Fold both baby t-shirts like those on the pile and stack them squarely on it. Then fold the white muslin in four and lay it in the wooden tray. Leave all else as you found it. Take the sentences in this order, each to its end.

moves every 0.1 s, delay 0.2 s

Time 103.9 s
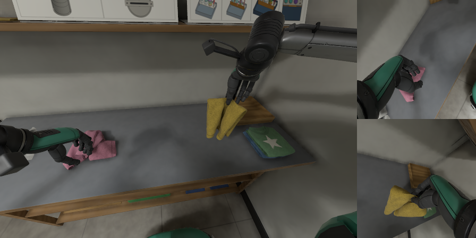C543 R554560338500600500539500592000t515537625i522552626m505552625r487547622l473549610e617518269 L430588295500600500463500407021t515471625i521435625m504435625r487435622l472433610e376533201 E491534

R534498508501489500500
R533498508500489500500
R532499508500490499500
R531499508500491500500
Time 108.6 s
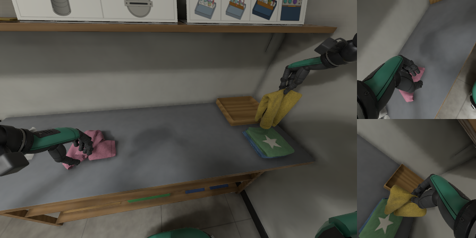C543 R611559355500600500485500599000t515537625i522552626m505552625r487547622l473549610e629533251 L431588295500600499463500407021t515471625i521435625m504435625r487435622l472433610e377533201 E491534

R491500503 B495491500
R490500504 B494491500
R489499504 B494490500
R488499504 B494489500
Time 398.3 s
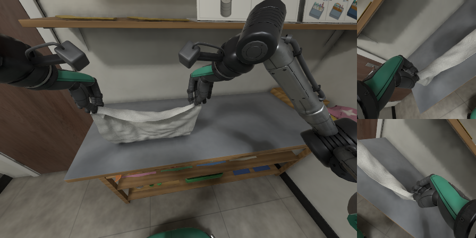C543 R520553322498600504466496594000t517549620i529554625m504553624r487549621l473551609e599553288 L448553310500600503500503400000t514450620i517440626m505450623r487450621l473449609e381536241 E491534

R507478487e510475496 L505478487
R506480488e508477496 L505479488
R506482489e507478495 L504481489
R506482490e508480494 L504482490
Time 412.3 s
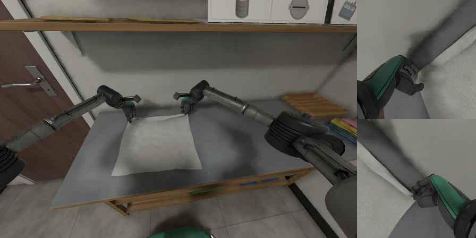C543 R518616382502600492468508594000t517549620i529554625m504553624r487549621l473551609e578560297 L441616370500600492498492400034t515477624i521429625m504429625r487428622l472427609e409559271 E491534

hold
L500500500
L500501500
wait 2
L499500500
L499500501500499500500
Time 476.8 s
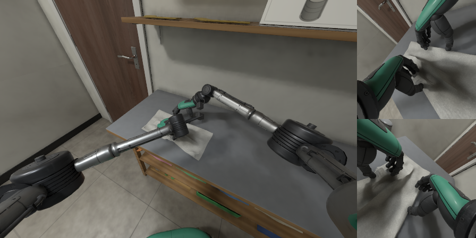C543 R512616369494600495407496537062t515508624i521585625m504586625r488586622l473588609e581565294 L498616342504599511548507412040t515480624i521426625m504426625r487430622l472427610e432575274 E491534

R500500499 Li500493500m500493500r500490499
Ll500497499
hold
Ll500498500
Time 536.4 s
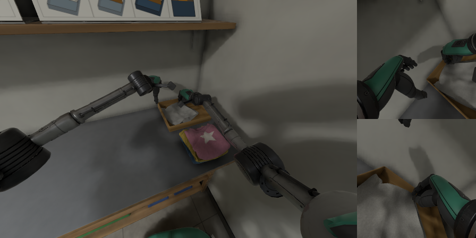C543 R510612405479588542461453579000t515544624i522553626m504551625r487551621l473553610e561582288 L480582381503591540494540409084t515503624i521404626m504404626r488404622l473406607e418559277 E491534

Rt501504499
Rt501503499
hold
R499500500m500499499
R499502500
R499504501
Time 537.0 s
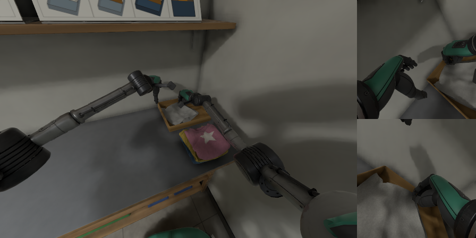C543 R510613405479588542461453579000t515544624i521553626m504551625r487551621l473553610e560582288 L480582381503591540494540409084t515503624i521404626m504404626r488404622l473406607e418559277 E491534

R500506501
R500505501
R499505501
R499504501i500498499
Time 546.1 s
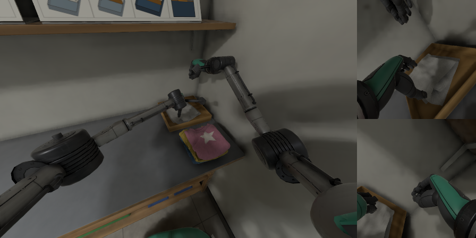C543 R524570404480589542463454580000t514545623i522553626m504551625r487551621l473553610e572572293 L509605379499596529502529404084t515503624i521404626m504404626r488404622l473406607e446564282 E491534

L505510499e506496502
L503508499e503496502
L502506499500499500500e503497501
L501504499e502497501
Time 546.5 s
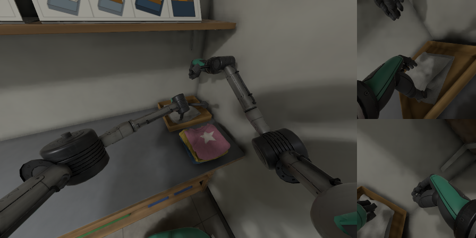C543 R524570404480589542463454580000t514545623i522553626m504551625r487551621l473553610e572572293 L511609379499596528502528404084t515503624i521404626m504404626r488404622l473406607e449563282 E491534

L501502500
hold
hold
hold
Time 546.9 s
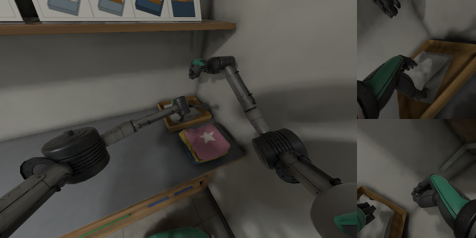C543 R524570404480589542463454580000t514545623i522553626m504551625r487551621l473553610e572572293 L511610379499596528503528404084t515503624i521404626m504404626r488404622l473406607e450562282 E491534

L500500499
Rt500502500 L501502499
L501504499
L501505499
L501505500
L502505500
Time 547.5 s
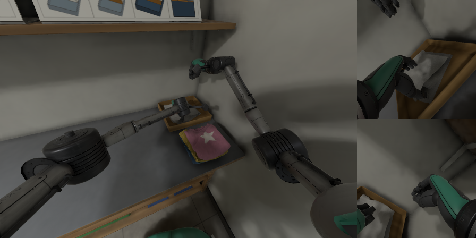C543 R524570404480589542463454580000t514545623i522553626m504551625r487551621l473553610e572572293 L511612378499596528503528404084t515503624i521404626m504404626r488404622l473406607e450563282 E491534

L501504499
L500503499
L500502500
L500502500
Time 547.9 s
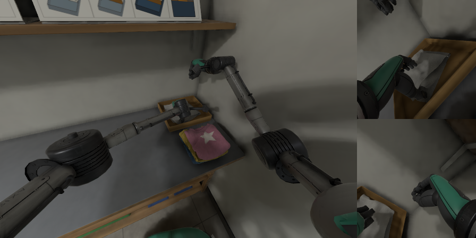C543 R524570404480589542463454580000t514545623i522554626m504551625r487551621l473553610e572572293 L512614378499596528503528404084t515503624i521404626m504404626r488404622l473406607e451564282 E491534

hold
hold
L499502501500500500500
Lt500500501
hold
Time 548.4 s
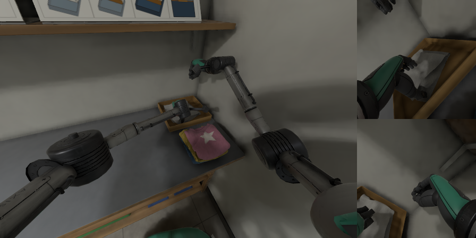C543 R524570404480589542463454580000t514545623i522554626m504551625r487551621l473553610e572572293 L512614378499596528503528404084t515502624i521404626m504404626r488404622l473406607e452564282 E491534

hold
Rt500501499 Lt500499500
L498502500
L496502500
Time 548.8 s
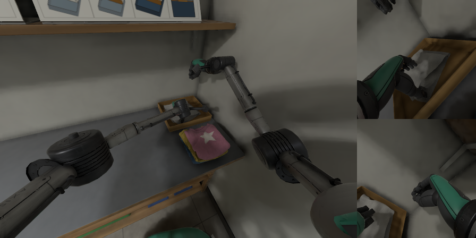C543 R524570404480589542463454580000t514545623i522554626m504551625r487551621l473553610e572572293 L512614379499596528503528404084t515503625i521404626m504404626r488404622l473406607e452564282 E491534

L494501500
L493501501
L494502501
L495502500t500500499
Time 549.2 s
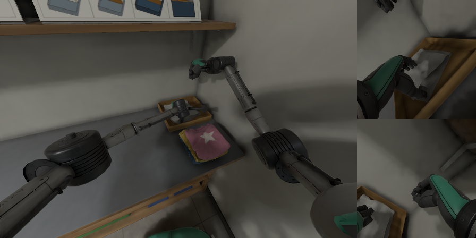C543 R524570404480589542463454580000t514545623i522553626m504551625r487551621l473553610e572572293 L510614379499596528503528404083t515502625i521404626m504404626r488404622l473406607e450564282 E491534

L494501500
L493501501t499501499
L494501501
L495501501
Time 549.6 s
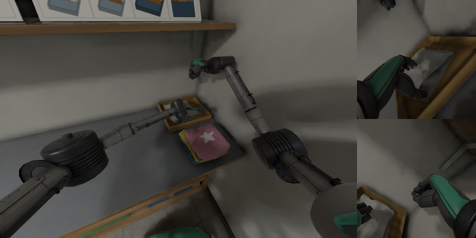C543 R524570404480589542463454580000t514545623i522553626m504551625r487551621l473553610e572572293 L508614379499596528503528404083t516502624i521404626m504404626r488404622l473406607e448564282 E491534

L495501500
L494501500
L494501501
L494501501t498501501
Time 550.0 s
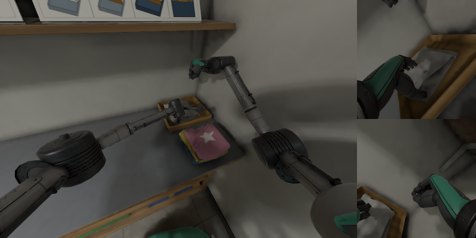C543 R524570404480589542463454580000t514545623i522553626m504551625r487551621l473553610e572572293 L506614379499596528503528404083t516502624i521404626m504404626r488404622l473406607e446565281 E491534

L495501500
hold
L499502500
hold
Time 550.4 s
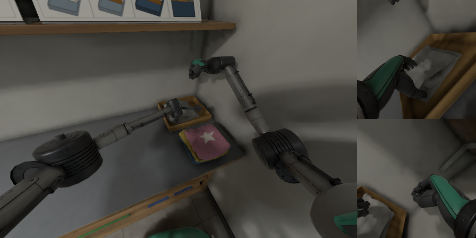C543 R524570404480589542463454580000t514545623i522553626m504551625r487551621l473553610e572572293 L504614379499596528503528404083t515502625i521404626m504404626r488404622l473406607e445565281 E491534

hold
L500498500t499501499
L500496500
L500492500
L500488500t501500500
L500486500
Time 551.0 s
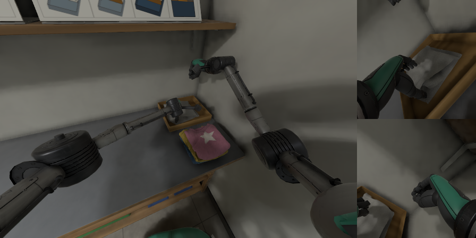C543 R524570404480589542463454580000t514545623i522553626m504551625r487551621l473553610e572572293 L504613379499596528503528404084t514503624i521404626m504404626r488404622l473406607e444564281 E491534

L500486500t501499500
L500486500
Rt501502500 L500487500
L500490500
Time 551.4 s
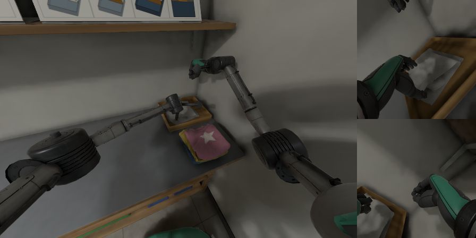C543 R524570404480589542463454580000t514545623i522553626m504551625r487551621l473553610e572572293 L504607379499596528503528404084t515502624i521404626m504404626r488404622l473406607e443562282 E491534

L500492500
hold
hold
hold
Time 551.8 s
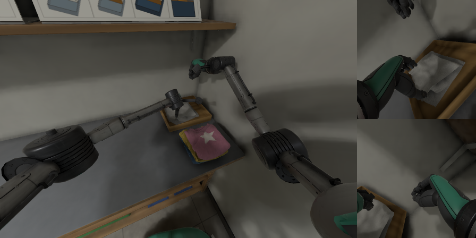C543 R524570404480589542463454580000t514545623i522554626m504551625r487551621l473553610e572572293 L504603379499596528503528404083t515502624i521404626m504404626r488404622l473406607e443561282 E491534

Rt500496501i500502501m500504501r500505502l499504501 L499498499t500506500i500495500m500495500r500495500l499494497
Rt499474504i501522504m499521504r499522505l494521502 L498495498t500510499i500493499m500490500r500492500l499491496
R500499499t498451502i503542501m498541503r498545503l497537499 L496492498i500493499
R499499498t501450499i500542498m501549499r499545500l500543493 L494490497i500495499r500494500
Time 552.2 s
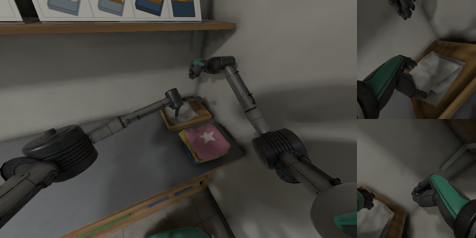C543 R524570404480589542463454580003t514540624i522559628m503556627r487557624l471558611e572572293 L503602379499596528503528404093t515508624i521400626m504399626r488399622l473403606e442561282 E491534

R499499497501501500500t501464496i498529496r502531497l503528493 L493488496501501500500l500496498
R499499497t502483496i497516496m502519496r502514497 L492486496
R499499498r502508497l502507496 L491486496501501500500e486494500
R499499498 L492486496e486493499
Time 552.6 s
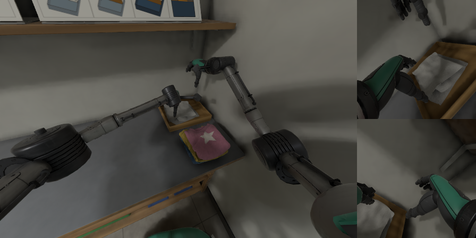C543 R524570403481588543463453580096t515490624i522602625m504604626r487601623l471599605e572573292 L500598378499596529502529404096t515512623i521395624m504394626r488393622l472396603e437560282 E491534

R499499497 L491487496501501500500
R499499497 L491487496
Rl500501500 L491488495501501500500
R499500498 L491488495
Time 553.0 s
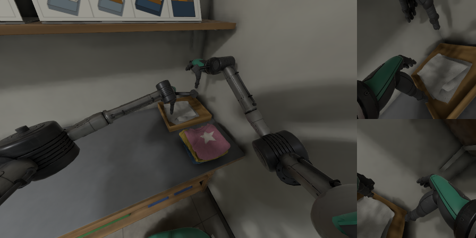C543 R523570402481588543463453580096t515488623i521605624m504607625r488606621l472604602e573573292 L497592376499595531501531405096t515512623i521395624m504394626r488393622l472396602e431558282 E491534

R499499497 L491488495
R499499497 L492488495501501499500
R499499497 L491489496
L491491495
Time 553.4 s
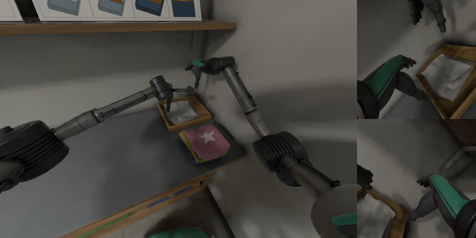C543 R523570401481588543463453580096t515488623i521605624m504607625r488607621l472605602e573574292 L493587374500595532500532405096t515512623i521395624m504394626r488393622l472396602e426557280 E491534

R499499498 L490490495501500500500
R499499498 L490490495501501500500
R498499497 L490490495
R498499497 L491491494501501500500
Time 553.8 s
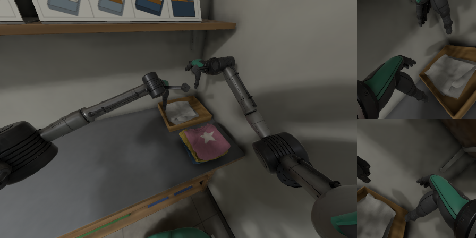C543 R522570400481588543463453580096t515488623i521605624m504607625r488607621l472605602e573574291 L489583372501594533499533406096t515512623i521395624m504394626r488393622l472396602e421556279 E491534

R499499497 L491491494
R499499497 L490491495e489494496
R499499498 L491491495501500500500
R499499498 L490492494
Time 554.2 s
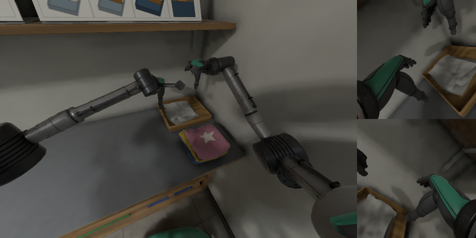C543 R522569399481588543463453580096t515488623i521605624m504607625r488607621l472605602e573575291 L484579370501594534499534406096t515512623i521395624m504394626r488393622l472396602e416555277 E491534

R498500497 L490493494501501500500
R498499497 L490492495
R499499497 L490492495
R499499498 L491493494
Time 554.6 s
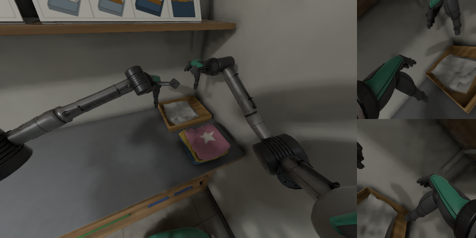C543 R521569398481588543463453580096t515488623i521605624m504607625r488607621l472605602e573575291 L480576368502593536498536407096t515512623i521395624m504394626r488393622l472396602e412554275 E491534

R499499498 L492495494501501500500
R499499498 L493495496
R499500498 L494496497
L496497498
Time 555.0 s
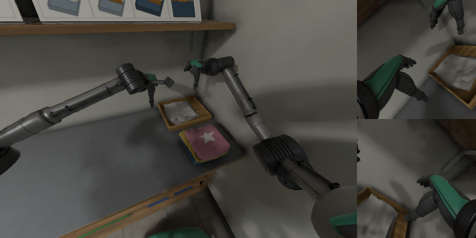C543 R521569398481588543463453580096t515488623i521605624m504607625r488607621l472605602e573576290 L477573366502593537497537407096t515512623i521395624m504394626r488393622l472396602e408553272 E491534

hold
R500499500
hold
hold
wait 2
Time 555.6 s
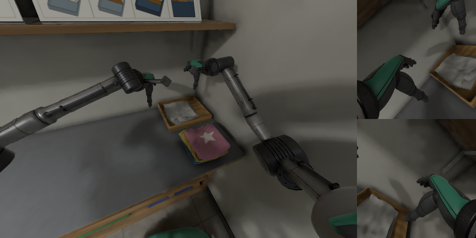C543 R521569397481588543463453580096t515488623i521605624m504607625r488607621l472605602e573576290 L476573365502593537497537407096t515512623i521395624m504394626r488393622l472396602e407553272 E491534

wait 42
B498501500
B493506500
B485514500
L498498496 B477521500
L496497495501500500500 B469527500
B464532500
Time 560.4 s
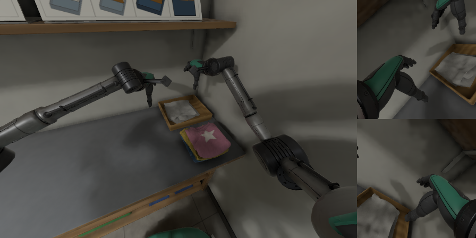C543 R520570397480588542463453580096t515488623i521605624m504607625r488607621l472605602e571576287 L475573365501593536497536407096t515512623i521395624m504394626r488393622l472396602e405553269 E491534

B461535500
B461535500
B461534500
B464532500
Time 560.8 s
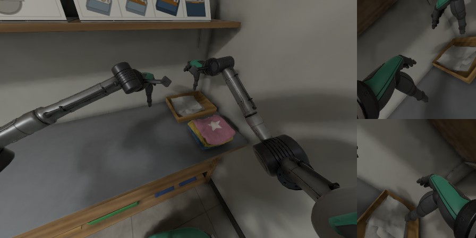C543 R521569397481588543463453580096t515488623i521605624m504607625r488607621l472605602e572576288 L475572365501593537497537407096t515512623i521395624m504394626r488393622l472396602e406553269 E491534

B468529500
B474523500
B482516500
B491509500
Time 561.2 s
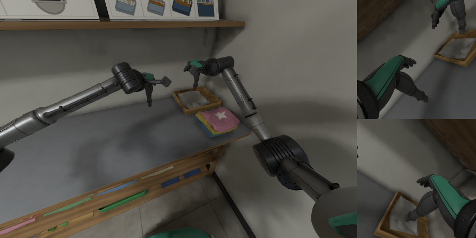C543 R521569398481588543463453580096t515488623i521605624m504607625r488607621l472605602e573576290 L475572365502593537497537407096t515512623i521395624m504394626r488393622l472396602e407553271 E491534

hold
hold
hold
hold
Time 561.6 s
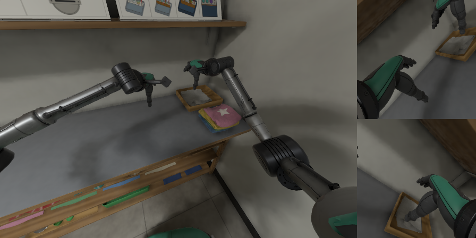C543 R521569397481588543463453580096t515488623i521605624m504607625r488607621l472605602e574576291 L475573365502593537497537407096t515512623i521395624m504394626r488393622l472396602e407553272 E491534

hold
hold
hold
hold
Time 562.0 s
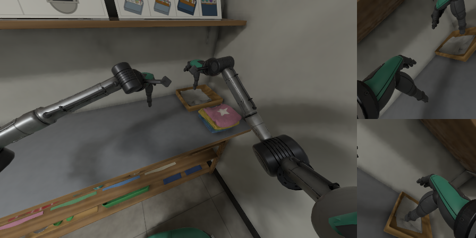C543 R521569397481588543463453580096t515488623i521605624m504607625r488607621l472605602e573576291 L475572365502593537497537407096t515512623i521395624m504394626r488393622l472396602e407553272 E491534

hold
hold
hold
hold
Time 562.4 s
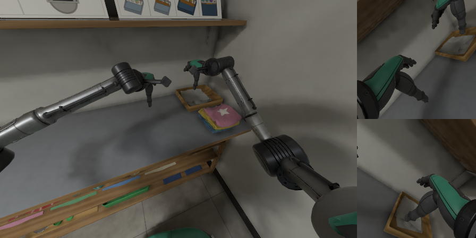C543 R521569397481588543463453580096t515488623i521605624m504607625r488607621l472605602e573576290 L475573365501593537497537407096t515512623i521395624m504394626r488393622l472396602e407553272 E491534

hold
hold
hold
hold
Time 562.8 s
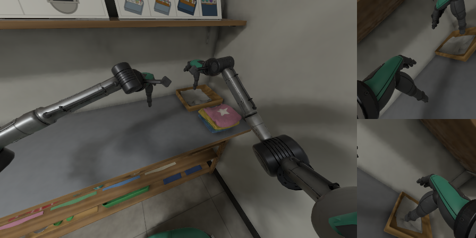C543 R521569397481588543463453580096t515488623i521605624m504607625r488607621l472605602e573576290 L475573365501593537497537407096t515512623i521395624m504394626r488393622l472396602e407553272 E491534

hold
hold
hold
hold
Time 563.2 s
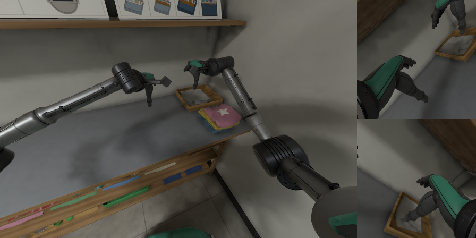C543 R521569397481588543463453580096t515488623i521605624m504607625r488607621l472605602e573576290 L475573365501593537497537407096t515512623i521395624m504394626r488393622l472396602e407553272 E491534

done
